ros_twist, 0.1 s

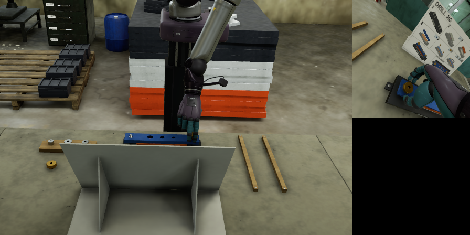R 535 22 72, -1 -2 -100, 99 -13 -1, 42, tips 15 18 125, 24 76 126, 6 76 126, -10 40 66, -21 39 60. Base. Camera 1648 -75 771, -87 3 -49, 1 100 4

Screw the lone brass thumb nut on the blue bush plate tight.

twist: {linear: {x: 0.005, y: 0.002, z: -0.007}, angular: {x: 0.05, y: 0.05, z: 2.25}}
gripper: {position: 0.042}
thumb: {thumb_x: 0.000, thumb_y: 0.000, thumb_z: 0.000}
index: {index_x: 0.000, index_y: 0.000, index_z: 0.000}
middle: {middle_x: 0.000, middle_y: 0.000, middle_z: 0.000}
ring: {ring_x: 0.000, ring_y: 0.000, ring_z: 0.000}
little: {little_x: 0.000, little_y: 0.000, little_z: 0.000}
cmd_vel: {linear: {x: 0.000, y: 0.000}, angular: {z: 0.00}}
